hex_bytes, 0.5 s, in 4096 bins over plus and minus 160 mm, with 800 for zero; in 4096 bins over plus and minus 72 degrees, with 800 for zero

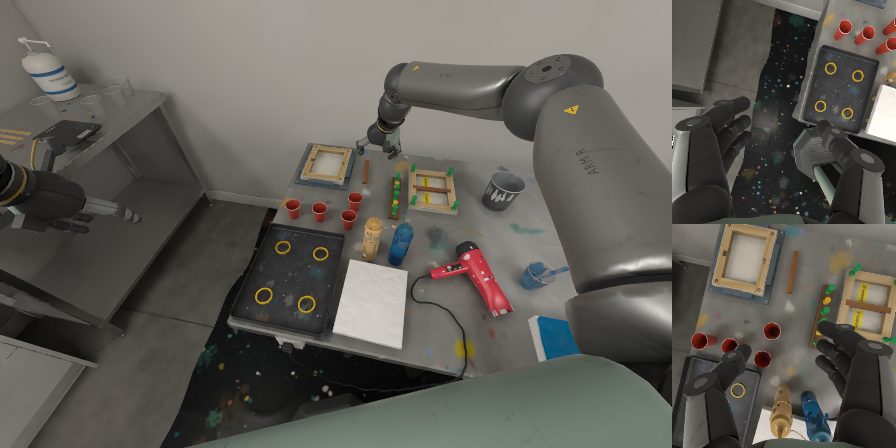R 131 510 720, -4 88 46, 100 0 10, 76, tips 0 -48 145, 23 46 147, 0 46 147, -23 46 147. L -438 382 325, 1 91 41, 100 -1 -2, 77, tips 0 48 145, 23 -46 147, 0 -46 147, -23 -46 147. Base. Camera 832, 0 78 63, 100 0 0

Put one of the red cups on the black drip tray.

7FD7FD7F680080080065E8008008008008008008008008008008008007F97FC7FB80080080063880080080080080080080080080080080080097380D866
